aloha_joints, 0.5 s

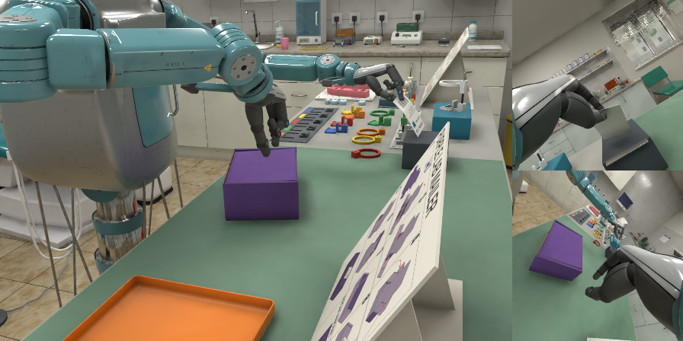R joints 84 73 -86 116 112 -46 -39, 418 -218 1041, 5 16 -99, 34 93 17, 10, tips 15 29 125, 15 65 126, 6 44 74. L joints 49 41 -44 68 117 -12 -52, 694 271 1016, 60 -40 -69, -70 16 -70, 0, tips 16 -40 123, 18 -50 124, 6 -45 63. Torso joints 360. Base. Camera 534 -1053 1300, -16 93 -34, 99 15 -5
[0.863, 0.715, -0.771, 1.189, 2.041, -0.204, -0.900, 0.00, 0.016, -0.040, 0.123, 0.018, -0.050, 0.124, 0.006, -0.045, 0.063, 1.459, 1.274, -1.492, 2.027, 1.952, -0.798, -0.681, 0.11, 0.015, 0.029, 0.125, 0.015, 0.065, 0.126, 0.006, 0.044, 0.074, 0.360, 0.000, 0.000, 0.000]

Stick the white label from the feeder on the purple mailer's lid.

[0.941, 0.800, -0.901, 1.267, 2.002, -0.148, -0.737, 0.00, 0.017, -0.049, 0.120, 0.019, -0.041, 0.120, 0.006, -0.045, 0.063, 1.460, 1.274, -1.492, 2.027, 1.951, -0.798, -0.680, 0.11, 0.015, 0.029, 0.125, 0.015, 0.064, 0.126, 0.006, 0.044, 0.074, 0.360, 0.000, 0.000, 0.000]
